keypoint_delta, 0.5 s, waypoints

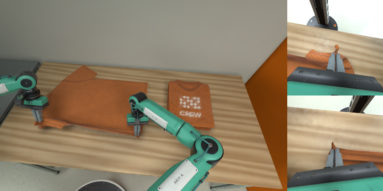R -30 817 304, -4 87 -49, -98 -13 -14, 3. L -520 702 333, -5 87 -50, -99 0 10, 4. Base. Camera 884, 1 83 56, 100 -1 0

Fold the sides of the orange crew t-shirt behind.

R499520485505501501496500499 L497529474505499499496499500 B500500500
